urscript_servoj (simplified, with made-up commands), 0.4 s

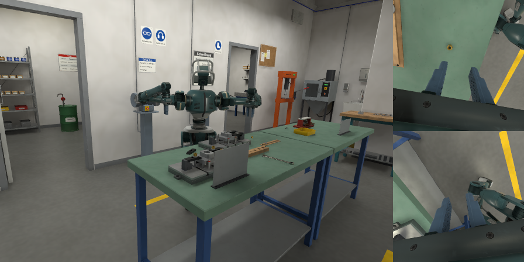R joints 120 84 -93 122 -72 110 118, 317 -362 223, -1 0 -100, -97 -24 0, 26. L joints 79 84 -55 124 -77 110 -22, 322 364 198, 1 0 -100, -89 -45 -1, 38. Torso joints 400. Base. Camera 2108 -535 502, -95 23 -23, 22 97 3
right: servoj([2.0869, 1.4583, -1.6217, 2.1354, -1.2554, 1.9271, 2.0597])
right: rq_move(194)
left: servoj([1.3798, 1.4727, -0.9599, 2.1642, -1.3488, 1.9197, -0.3773])
left: rq_move(167)
set_torso([0.400])
set_base([0.000, 0.000, 0.0000])

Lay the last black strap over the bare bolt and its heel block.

right: servoj([2.0877, 1.4592, -1.6210, 2.1376, -1.2555, 1.9268, 2.0611])
left: servoj([1.3797, 1.4728, -0.9600, 2.1638, -1.3484, 1.9206, -0.3778])
set_base([0.051, -0.058, 0.2422])
